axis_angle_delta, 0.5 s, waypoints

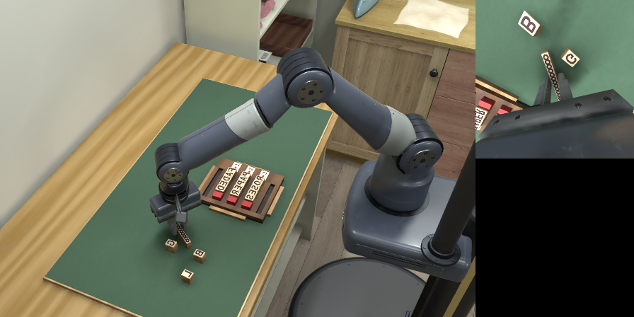R 552 285 39, 0 0 -100, 64 77 0, 17. Base. Camera 151 1019 1079, 23 -68 -70, -94 -33 1

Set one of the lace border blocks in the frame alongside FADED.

position: 0.0 0.0 0.8; gripper: 0.0
base: 0.0 0.0 0.0
